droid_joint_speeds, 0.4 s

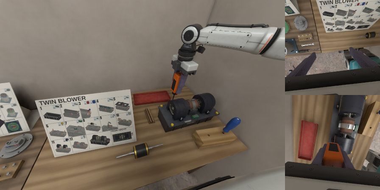R joints 114 49 -111 86 106 -89 123, 509 -306 236, 0 0 -100, -100 -2 0, 42. L joints 150 65 -113 112 -56 110 -132, 328 321 388, 0 0 -100, 0 -100 0, 128. Torso joints 406. Base. Camera 150 -20 562, 72 -19 -67, -25 -97 0

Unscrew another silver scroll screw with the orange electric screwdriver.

[0.00, 0.00, 0.01, 0.00, 0.00, -0.01, 0.00, 0.75, 0.00, 0.00, 0.00, 0.00, 0.00, 0.00, 0.00, 0.00, 0.000, 0.000, 0.000, 0.000]
